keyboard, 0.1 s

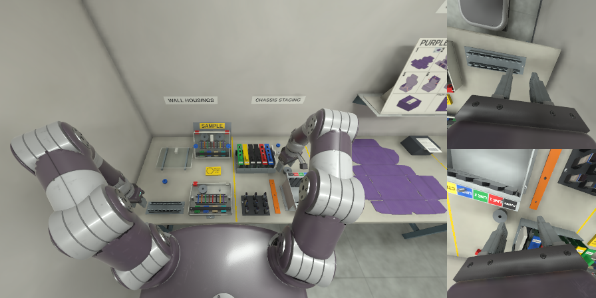R 316 712 449, 0 100 -1, -89 0 -46, 64. L -382 727 259, 1 100 0, -100 1 0, 37. Base. Head 0 52. Camera 846, 0 78 62, 100 0 0

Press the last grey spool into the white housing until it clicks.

R> d15 f13 w7 e3
